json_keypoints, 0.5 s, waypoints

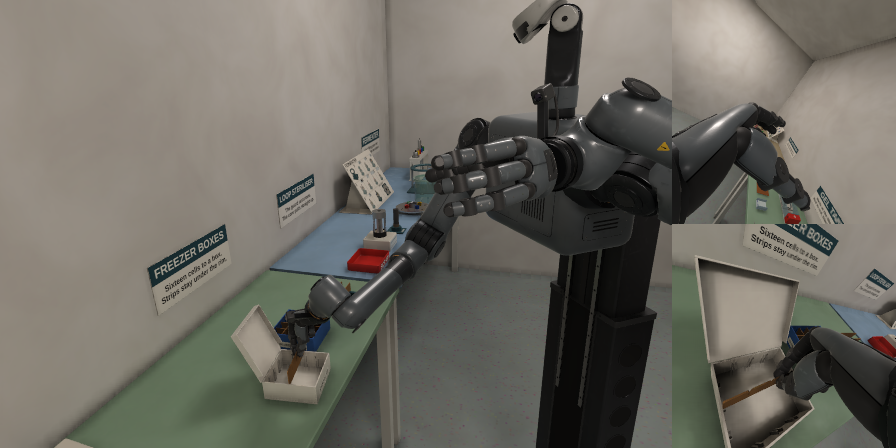R 606 -175 87, 17 4 -99, 22 -98 0, 0, tips 15 41 123, 24 50 124, 6 45 64, -14 43 56. L 485 351 634, 94 -31 -17, -34 -91 -24, 96, tips 17 13 122, 29 -106 123, 6 -107 125, -18 -107 121. Camera 711 795 757, -21 -92 -33, -97 25 -7
{"right": {"points": [586.3, -180.0, 205.5, 604.1, -165.3, 87.3, 608.4, -184.8, 87.2], "thumb": [14.5, 41.5, 122.6], "index": [23.7, 49.6, 124.1], "middle": [5.6, 44.8, 63.7], "ring": [-13.6, 43.1, 56.4]}, "left": {"points": [372.4, 387.9, 653.6, 464.8, 298.0, 619.7, 504.7, 403.3, 647.8], "thumb": [16.9, 12.6, 122.0], "index": [29.1, -106.0, 123.5], "middle": [5.6, -106.9, 124.6], "ring": [-18.0, -107.0, 121.0]}}

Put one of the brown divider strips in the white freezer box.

{"right": {"points": [582.7, -187.0, 193.3, 602.1, -168.1, 76.0, 606.5, -187.6, 75.3], "thumb": [24.0, 54.3, 117.7], "index": [22.7, 38.1, 118.8], "middle": [5.6, 44.9, 63.7], "ring": [-13.5, 43.2, 56.4]}, "left": {"points": [372.2, 387.5, 653.6, 464.7, 297.8, 619.6, 504.4, 403.1, 647.8]}}
